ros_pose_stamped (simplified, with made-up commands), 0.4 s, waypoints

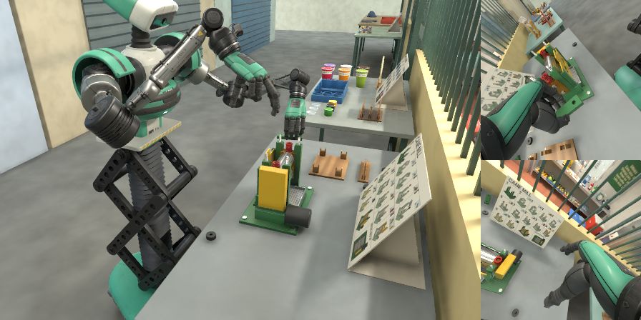R 506 -219 422, 0 0 -100, 100 -8 0, 96, tips 15 -12 123, 24 105 124, 6 106 125, -10 40 66, -21 39 59. L 497 208 181, -1 0 -100, -14 99 0, 19, tips 16 -30 124, 22 -64 126, 4 -63 125, -12 -60 122, -28 -59 109. Base. Camera 809 -1043 706, -34 83 -44, 93 38 -1
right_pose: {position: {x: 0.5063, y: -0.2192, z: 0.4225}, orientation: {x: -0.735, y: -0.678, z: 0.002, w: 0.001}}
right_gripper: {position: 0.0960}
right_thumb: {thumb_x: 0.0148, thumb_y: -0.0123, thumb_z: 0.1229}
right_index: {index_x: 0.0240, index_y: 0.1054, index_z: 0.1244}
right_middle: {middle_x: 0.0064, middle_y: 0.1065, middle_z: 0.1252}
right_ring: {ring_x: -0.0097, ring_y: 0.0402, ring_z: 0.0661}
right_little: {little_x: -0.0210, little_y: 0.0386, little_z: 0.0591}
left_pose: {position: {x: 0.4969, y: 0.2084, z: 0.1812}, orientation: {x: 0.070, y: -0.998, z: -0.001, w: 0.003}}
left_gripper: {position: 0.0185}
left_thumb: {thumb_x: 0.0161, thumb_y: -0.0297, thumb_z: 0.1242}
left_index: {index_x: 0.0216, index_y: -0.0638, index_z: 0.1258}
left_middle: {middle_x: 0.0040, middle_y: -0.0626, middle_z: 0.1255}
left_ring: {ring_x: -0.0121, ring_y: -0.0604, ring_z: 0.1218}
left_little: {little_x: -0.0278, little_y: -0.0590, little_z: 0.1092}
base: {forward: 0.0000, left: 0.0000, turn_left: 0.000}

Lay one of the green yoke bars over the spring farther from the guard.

right_pose: {position: {x: 0.5060, y: -0.2194, z: 0.4225}, orientation: {x: -0.735, y: -0.678, z: 0.001, w: 0.001}}
right_thumb: {thumb_x: 0.0148, thumb_y: -0.0126, thumb_z: 0.1234}
right_index: {index_x: 0.0239, index_y: 0.1051, index_z: 0.1245}
right_middle: {middle_x: 0.0064, middle_y: 0.1066, middle_z: 0.1251}
right_ring: {ring_x: -0.0098, ring_y: 0.0403, ring_z: 0.0663}
right_little: {little_x: -0.0209, little_y: 0.0388, little_z: 0.0584}
left_pose: {position: {x: 0.5152, y: 0.1311, z: 0.2450}, orientation: {x: 0.018, y: -1.000, z: 0.000, w: 0.002}}
left_gripper: {position: 0.0040}
left_thumb: {thumb_x: 0.0163, thumb_y: -0.0517, thumb_z: 0.1170}
left_index: {index_x: 0.0208, index_y: -0.0511, index_z: 0.1215}
left_middle: {middle_x: 0.0042, middle_y: -0.0566, middle_z: 0.1232}
left_ring: {ring_x: -0.0118, ring_y: -0.0572, ring_z: 0.1208}
left_little: {little_x: -0.0278, little_y: -0.0595, little_z: 0.1093}
